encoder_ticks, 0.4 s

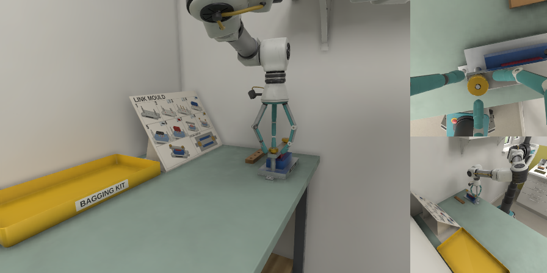R joints 90 39 105 118 -82 -77 47, -31 -569 92, 0 1 -100, -90 43 1, 45, tips 0 -29 200, 25 15 200, -25 15 200. Torso joints 442. Base. Camera 626 -147 309, -64 -73 -22, -75 66 -4
3068,2491,3248,3394,1112,1173,2586,45,0,-29,200,25,15,200,-25,15,200,442,0,0,2048

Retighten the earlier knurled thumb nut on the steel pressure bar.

3073,2493,3247,3397,1120,1173,2597,28,0,-20,199,16,9,200,-18,10,200,442,0,0,2048
